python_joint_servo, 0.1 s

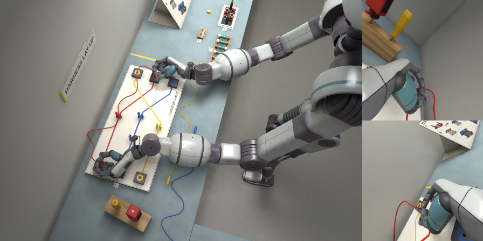R joints 31 15 -43 95 -34 -54 153, 771 10 74, 79 56 -27, 52 -83 -21, 0, tips 23 48 134, 28 66 137, 9 56 79. L joints 33 11 8 75 -43 -39 142, 869 517 76, 97 4 -25, 9 -98 17, 0, tips 24 -47 133, 31 -65 136, 9 -55 79. Torso joints 545. Base. Camera 453 852 1495, 8 -41 -91, -96 -27 4
right.servo_j([0.540, 0.253, -0.746, 1.660, -0.598, -0.946, 2.666])
right.gripper.move(0.000)
right.move_thumb(0.023, 0.048, 0.134)
right.move_index(0.028, 0.066, 0.137)
right.move_middle(0.009, 0.056, 0.079)
left.servo_j([0.583, 0.185, 0.141, 1.303, -0.753, -0.682, 2.477])
left.gripper.move(0.000)
left.move_thumb(0.024, -0.047, 0.133)
left.move_index(0.031, -0.065, 0.136)
left.move_middle(0.009, -0.055, 0.079)
torso.move(0.545)
base.move(0.000, 0.000, 0.000)

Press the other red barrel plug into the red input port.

right.servo_j([0.539, 0.257, -0.747, 1.661, -0.597, -0.948, 2.663])
right.move_thumb(0.027, 0.067, 0.123)
right.move_index(0.031, 0.048, 0.124)
right.move_middle(0.009, 0.056, 0.078)
left.move_thumb(0.025, -0.055, 0.129)
left.move_index(0.030, -0.056, 0.131)
left.move_middle(0.009, -0.056, 0.080)
